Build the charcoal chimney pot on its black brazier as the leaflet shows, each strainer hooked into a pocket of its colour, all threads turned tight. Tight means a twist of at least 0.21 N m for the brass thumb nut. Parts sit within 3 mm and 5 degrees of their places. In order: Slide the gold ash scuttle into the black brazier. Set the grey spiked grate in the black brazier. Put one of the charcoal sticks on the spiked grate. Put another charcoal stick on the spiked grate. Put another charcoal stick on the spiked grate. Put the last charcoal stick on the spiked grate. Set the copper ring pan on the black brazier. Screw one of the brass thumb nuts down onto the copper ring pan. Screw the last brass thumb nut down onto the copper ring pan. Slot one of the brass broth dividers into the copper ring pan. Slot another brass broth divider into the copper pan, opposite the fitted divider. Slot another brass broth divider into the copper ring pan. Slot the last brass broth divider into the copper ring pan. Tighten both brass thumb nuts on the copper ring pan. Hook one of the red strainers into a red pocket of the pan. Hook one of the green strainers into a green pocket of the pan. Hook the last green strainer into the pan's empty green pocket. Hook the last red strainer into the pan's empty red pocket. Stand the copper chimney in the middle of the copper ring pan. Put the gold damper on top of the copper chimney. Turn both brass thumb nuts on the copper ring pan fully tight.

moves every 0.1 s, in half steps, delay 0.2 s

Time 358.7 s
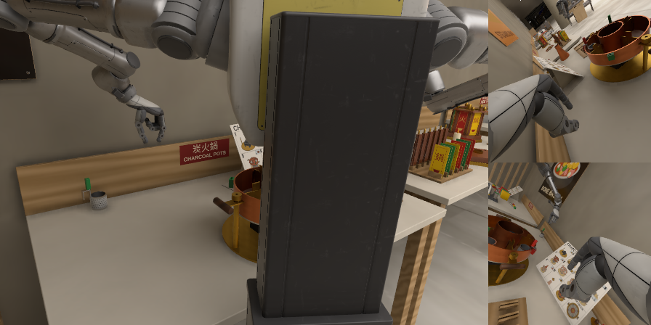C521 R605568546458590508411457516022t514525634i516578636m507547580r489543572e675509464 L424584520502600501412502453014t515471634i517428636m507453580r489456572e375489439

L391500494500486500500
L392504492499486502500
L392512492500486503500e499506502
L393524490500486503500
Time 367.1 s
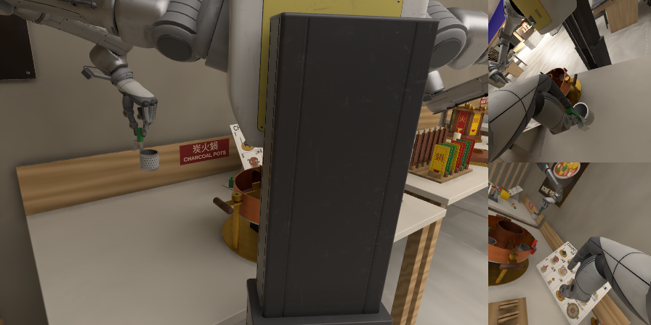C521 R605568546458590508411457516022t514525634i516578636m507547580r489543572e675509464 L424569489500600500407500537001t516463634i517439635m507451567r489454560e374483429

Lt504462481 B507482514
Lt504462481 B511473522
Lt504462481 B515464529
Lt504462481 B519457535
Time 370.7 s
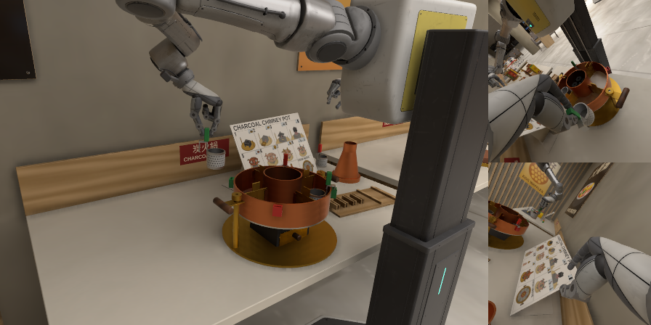C521 R598568630459590486415457470022t514525634i516578636m507547580r489543572e699509593 L473568492500600499400500492001t516463634i517439635m507451567r489454560e454483415

L576506503501524498500t503462481
L569514503500522500500t503462481
L554520502500518500500t503462481
L536524500501514498500t503462481
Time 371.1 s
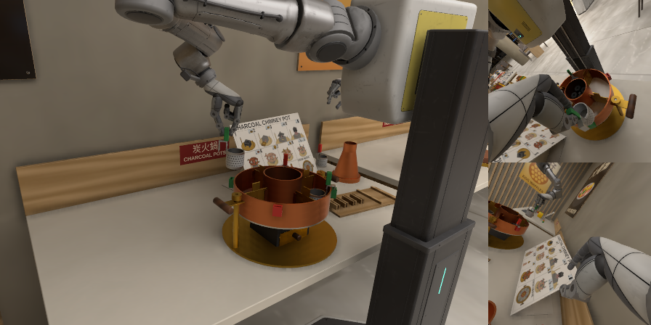C521 R598568630459590486415457470022t514525634i516578636m507547580r489543572e699509593 L486568493500600500400500507001t516463634i517439635m507451567r489454560e452485418

L518522499t503462481
L508518499t503462481
L502512497t503462481
L501508496t503462481
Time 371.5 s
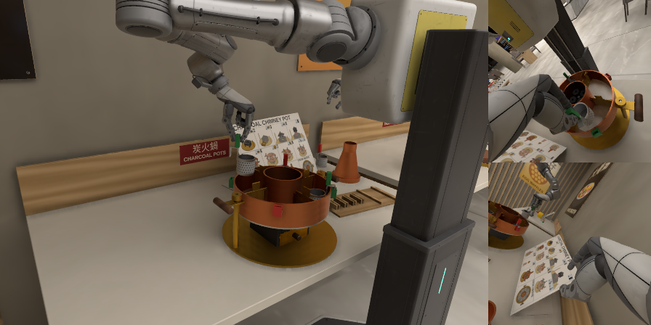C521 R598568630459590486415457470022t514525634i516578636m507547580r489543572e699509593 L494573494500600500401500517001t516463634i517439635m507451567r489454560e450491423

L500502497t503462481
Lt503462481
Lt503462481
Lt503462481
Lt503462481
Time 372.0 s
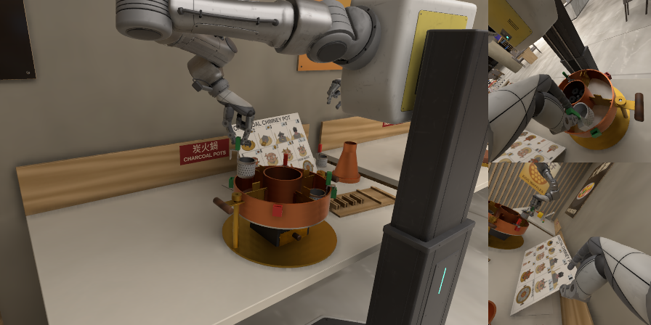C521 R598568630459590486415457470022t514525634i516578636m507547580r489543572e699509593 L495575493500600500401500517001t516463634i517439635m507451567r489454560e450492424

Lt502462481
Lt502462481
L500500497t502462481
Lt502462481
Lt502462481
Lt502462481
Lt502462481
L504514498t502462481
L507536501498500496500t502462481
L507554501499498494500t502462481
L503562500t502462481e492536517
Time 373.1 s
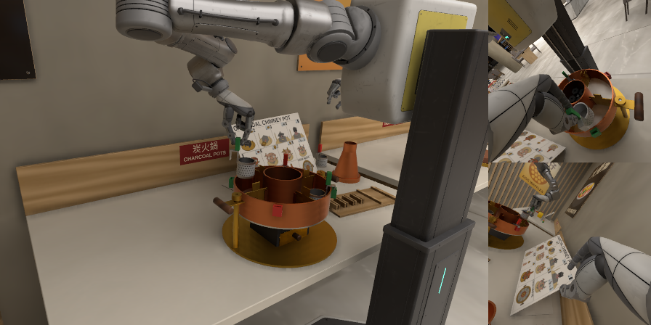C521 R598568630459590486415457470022t514525634i516578636m507547580r489543572e699509593 L495576493500600500401500517001t516463634i517439635m507451567r489454560e450493424

L502558497t502462481
L502544497t502462481
L501534496t502462481
L501530498t502462481
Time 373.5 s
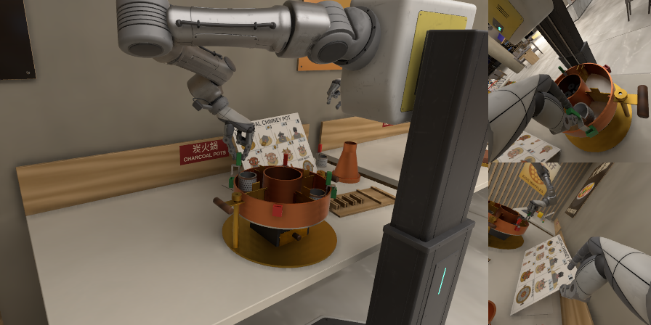C521 R598569630459590486415457470022t514525634i516578636m507547580r489543572e699509593 L495587494503600499401503516001t516463634i517439635m507451567r489454560e449501427

L501522498t502462481
Lt502462481
Lt502462481
Lt502462481
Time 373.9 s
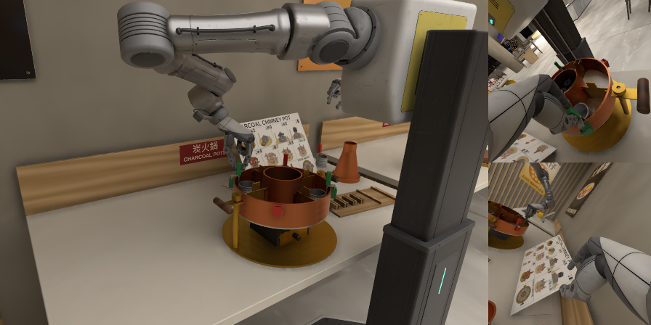C521 R598568630459590486415457470022t514525634i516578636m507547580r489543572e699509593 L496595494503600499401503516001t516463634i517439635m507451567r489454560e449505428

Lt502462481
Lt502462481
Lt502462481
L500500497t500480493i503520492
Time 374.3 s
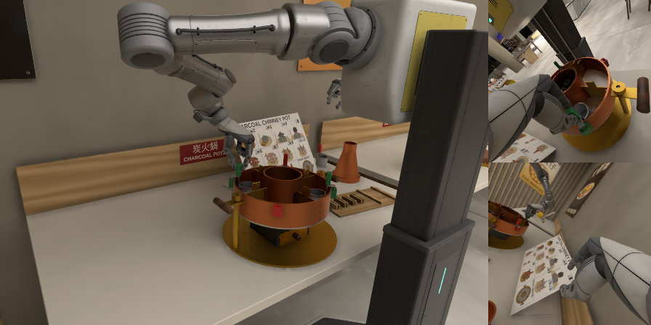C521 R598568630459590486415457470022t514525634i516578636m507547580r489543572e699509593 L496596494503600500401503516001t516463634i517439635m507451567r489454560e449505428

L500504497t500501500i500501500
L501504498i500499500
hold
Lt500500499i500499499
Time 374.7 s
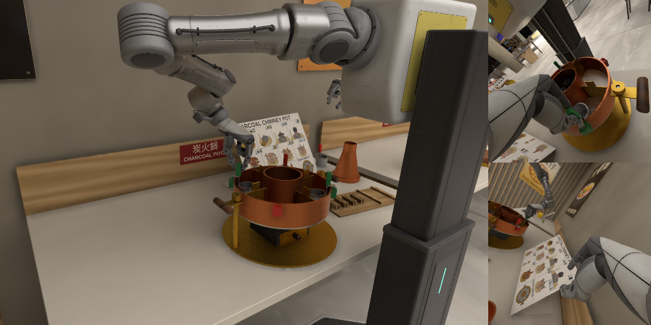C521 R598568630459590486415457470022t514525634i516578636m507547580r489543572e699509593 L496596494503600500401503516002t516463634i517438636m507451567r489454560e449506428

hold
L500488497t499504500i499495500m500500501
L500472497t499504500i499493500m500500502r500502505
L501460498t499503501m500502508r500501506
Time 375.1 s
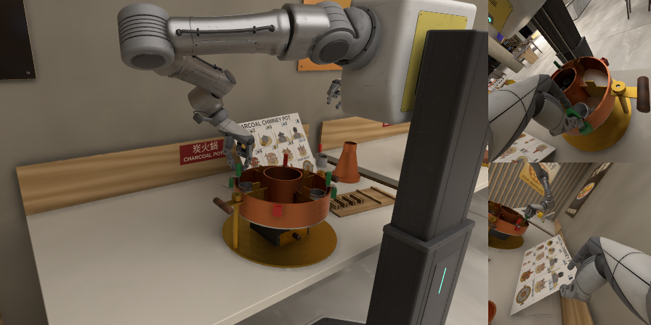C521 R598568630459590486415457470022t514525634i516578636m507547580r489543572e699509593 L496596494503600499401503516005t516466633i517437635m507451567r489454560e449506428

L501460498t500500501i500498500m500501505r500501506
L501470498m500501508r500501506
L500482497m499500505
L500490497m499500506r500501504
